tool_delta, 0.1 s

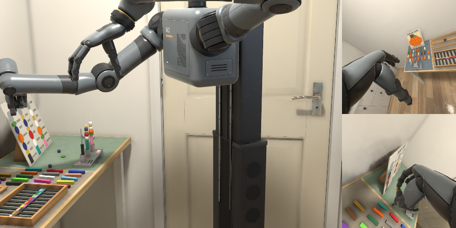R -606 401 1711, -2 100 6, -4 -6 100, 1, tips 17 33 107, 25 56 109, 6 45 66, -13 41 58. L -192 170 1154, -6 100 -1, 92 6 38, 96, tips 17 13 122, 29 -106 123, 6 -107 125, -18 -107 121. Base. Camera 639, -1 23 97, 100 2 0

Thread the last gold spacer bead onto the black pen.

R463513509500500490499t501504499i500496498m500500500r500500500 L501501499500500500500 B500500500
